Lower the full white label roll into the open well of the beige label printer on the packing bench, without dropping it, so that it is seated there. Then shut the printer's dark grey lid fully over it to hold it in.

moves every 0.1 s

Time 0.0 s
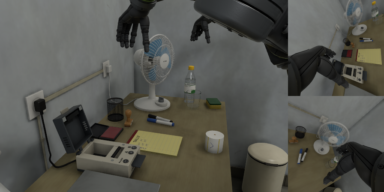C519 R560528506500600500452500588081t513490603i518589604m503590605r489590602l476588586e647474486 L495522413500600500548500412081t513510603i518411604m503410605r489410602l476412586e529494322

R502499499 L502499499
R502505494500499500500
R504513486500497500500
R505525474500494500500 L501499500
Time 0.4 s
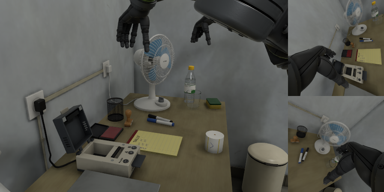C519 R560530504500600500451500587081t513490603i518589604m503590605r489590602l476588586e647474486 L495522413500600500548500412081t513510603i518411604m503410605r489410602l476412586e529493322

R507536463500491500500
R508544455500489500500
R509549451500488500500
R509550449499487500500
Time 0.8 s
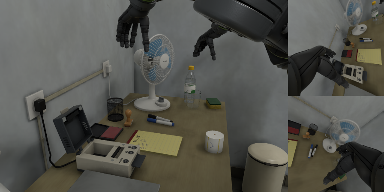C519 R562544490500600501441499580081t513490603i518589604m503590605r489590602l476588586e647475487 L495521413500600500548500412081t513510603i518411604m503410605r489410602l476412586e529494323

R509551448499487500500
R509551448499487500500
R510551448499488500500
R509551448499488500500e476529502
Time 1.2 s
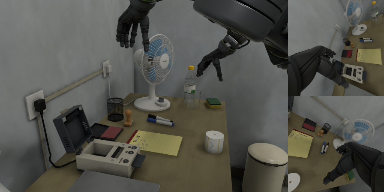C519 R564562473500600500430500571081t513490603i518589604m503590605r489590602l476588586e641481488 L495521413500600500548500412081t513510603i518411604m503410605r489410602l476412586e529494323

R509551449499488500500e474538503
R509553450500488500500
R509554453500488501500e472545499
R507557460500490501500e477560502
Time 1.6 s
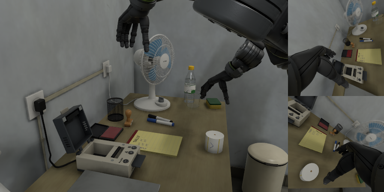C519 R567579457500600500421500561081t513490603i518589604m503590605r489590602l476588586e632493488 L495521413500600500548500412081t513510603i518411604m503410605r489410602l476412586e529494323

R505559470499492501500e488576506
R504555481e495573506 Le499502500
R504546490e500561502
R503531496e502538501
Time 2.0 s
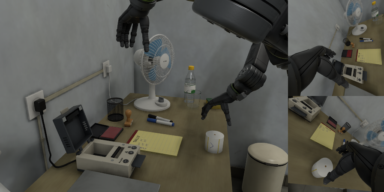C519 R567597451500600500418500557081t513490603i518589604m503590605r489590602l476588586e629515490 L495521413500600500548500412081t513510603i518411604m503410605r489410602l476412586e529494323

R502517498e502522500
Re501509500
L502499499
hold
hold
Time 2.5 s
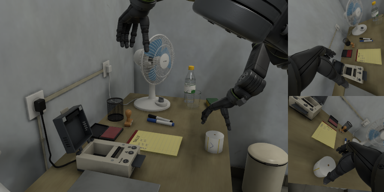C519 R567600450500600499417500557081t513490603i518589604m503590605r489590602l476588586e630521490 L495521413500600500548500412081t513510603i518411604m503410605r489410602l476412586e529494323

hold
hold
R502499500
hold
R502499500
R502499500
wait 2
R501509500r500498500l500499501
R501519501t500506502i500497501m500498500
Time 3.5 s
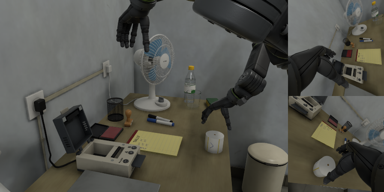C519 R568600451500600500418500557081t513490603i518589604m503590605r489590602l476588586e630521490 L495521413500600500548500412081t513510603i518411604m503410605r489410602l476412586e529494323

R501529501t500502501i500498501
R501533501t500506502i500497501r500495500l500496502e501530495
R502533500t500502500i500498500m500498500r500498500l500499500e502530495
R502528500t500504500i500496500m500495500r500495500l500498501e502526495
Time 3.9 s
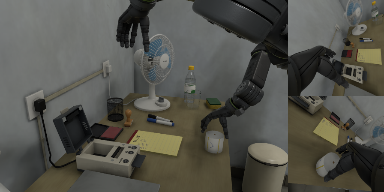C519 R568609451500600499418500557081t513494605i518586605m503588605r490586602l476585587e630529489 L495521413500600500548500412081t513510603i518411604m503410605r489410602l476412586e529494323

R502518500t500503500m500495500r500495500
Rt500504500i500503499m500495500l500497502
Rt500499500i500505498m500495500r500495500l501500500
Rm500495500r500495500l500499501
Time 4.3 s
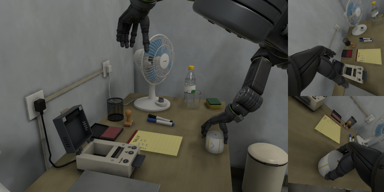C519 R568615451500600500417500557073t513497605i518583606m503582605r490580602l476584588e631533488 L495521413500600500548500412081t513510603i518411604m503410605r489410602l476412586e529494323

Rt500499500m500495500r500495500l500496502
Rm500495500r500495500l500496502
Rm500495500r500495500
Rm500495500r500495500l500496502
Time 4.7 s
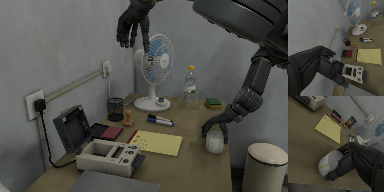C519 R568615451500600500418500557072t513495604i518584606m503576605r490574602l477580590e631533488 L495521413500600500548500412081t513510603i518411604m503410605r489410602l476412586e529494323

R500493499t500505501i500502500m500499500r500503500l500498501 L503502501501502500500t500499500i500501500r500504500l500502501
R499482499499500501500t500515502i500497501m500498500 L505506504502506500500t500490503i500505502m500503501
R493471500496500503500t500524501i500492501m500495499 L507513509504511500500t500498501i500502501m500502500r500502500l500501501
R484466502490499507500t500523500i500490502m500493499 L509519513506515500500m500503500
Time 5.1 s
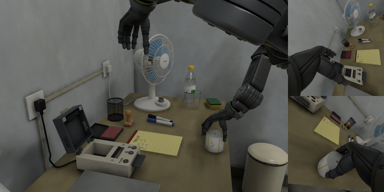C519 R567611451499600498418500557065t513502606i517581607m503578605r490576602l476577591e631530489 L496523414500600502543501410079t513505605i518414605m503412606r490414602l476414587e529495323

R476468503484499510500t500518500m500488499 L511523516508519500500
R471474505481499512500m501486498r500499500 L513526518509521500500t500501500
R469481505480499513500i499494501 L513527519509522500500r500501500
R468485505479499514500m501487499 L513527519509522500500
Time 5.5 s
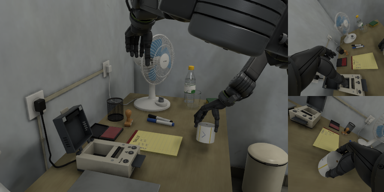C519 R558602452487597479417501556063t513503606i518579607m503577605r490576602l476577591e636528493 L499532420502599511521510403081t512508604i518414605m503414605r489413602l476414587e527499323

R468488504479499514500t500518499 L513528519509522500500
R468488505479499514500 L513528519509522500500
R468489504479500514500 L513528519509522500500
R468489505479500514500e505526495 L512528519509522500500
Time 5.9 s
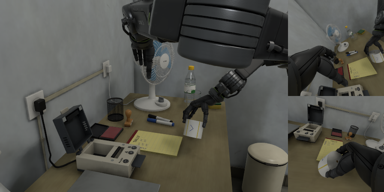C519 R546598452474587457416501554063t513503605i517579607m503577605r490575602l476577591e639532493 L503541427506598519497520402081t513507604i518414605m503414605r490414602l476414587e523504326

R468490504479500514500 L512529519509523500500
R468490504479499514500 L513529520509523500500
R467491503479499515500 L513531521509523500500
R467491503479499515500 L513534522509522500500
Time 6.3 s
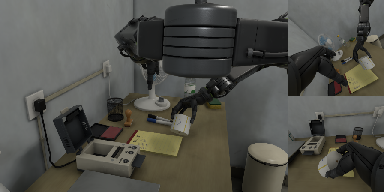C519 R536594453464572441415501553063t513503605i517579607m503577605r490575602l477577591e638539491 L507550433512596526475528407081t513507604i518414605m503414605r490414602l476414587e518509332

R467491503479500514500 L514539522509520500500
R468491503479500513500 L515546523507517500500
R472491503482500512500 L514546521505512500500
R478492502486500510500 L512540516
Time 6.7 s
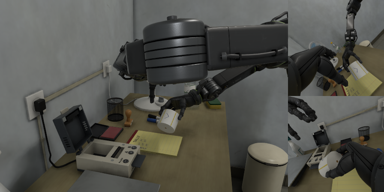C519 R524591454454547424415501552063t513503605i517579607m503577605r490575602l477577591e630539486 L512565441519593531454537419081t513507604i518414605m503414605r490414602l476414587e512515342

R486494502490500507500e486507486 L509528510501503501500
Rt499518500i500495501m501488499e493506492
hold
R501499499 L502501500
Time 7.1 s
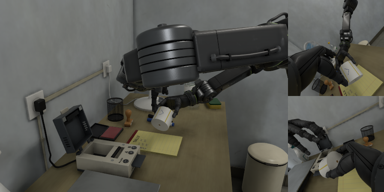C519 R520589454452537421414500552064t512502605i518579607m503577605r490575602l476577591e627541483 L513573444520593532452537421081t513507604i518414605m503414605r490414602l476414587e510517345

hold
hold
Rt502519500
hold
L503498500
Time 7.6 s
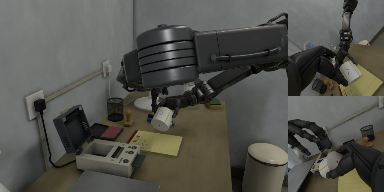C519 R519589454452537421415500552064t511502605i518579607m503577605r490575602l476577591e627541482 L513573444519593532452537421081t513507604i518414605m503414605r490414602l476414587e510517345

L503497499
hold
Rt503519500i499495501m501489499
hold
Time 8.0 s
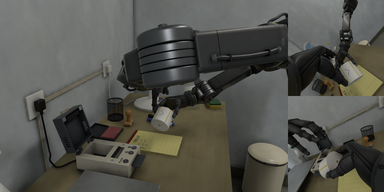C519 R519589454452537421415500552064t512502605i518579607m503577605r490575602l476577591e627541482 L514572444519593532452537421081t513507604i518414605m503414605r490414602l476414587e510517345

hold
L502508499503499497500
L502518499505498496500
L502523499506497495500
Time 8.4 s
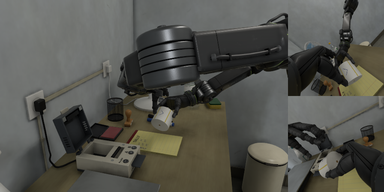C519 R519589454452537421415500552064t513502605i518579607m503577605r490575602l476577591e627541482 L514575444521592534453540421081t513507604i518414605m503414605r490414602l476414587e510518345

L502524501505497497500
L503521502504498497500t500499500l500501500
L505521504t500495500i500503500m500505500r500505500l500504502
L506521506t500495500i500503500l500504502
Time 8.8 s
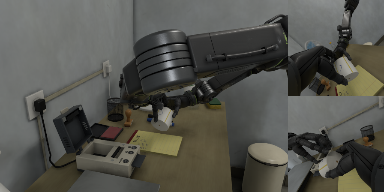C519 R519589454452537421415500552064t513502605i518579607m503577605r490575602l476577591e627541482 L515583445524589539457546422075t513504605i518417606m503416605r490416602l477418589e509520348

L506517506t500495500r500505500l500505502
L504510504t500495500i500499499m500505500r500505500l500505502
Lt500495500m500505500r500505500l500505502
Lt500495500i500495499m500505500r500505500l500505501
